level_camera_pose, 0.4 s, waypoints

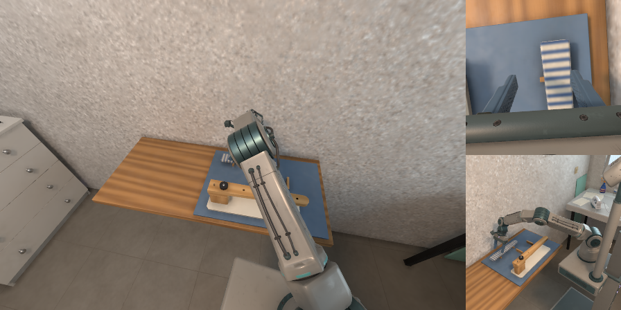R -1 667 656, -37 93 6, 21 2 98, 71. Base. Camera 773, 0 72 69, 100 0 0
R500667414463593506521502598071 B500500500

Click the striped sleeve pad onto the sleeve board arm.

R501676420460592507519501598071
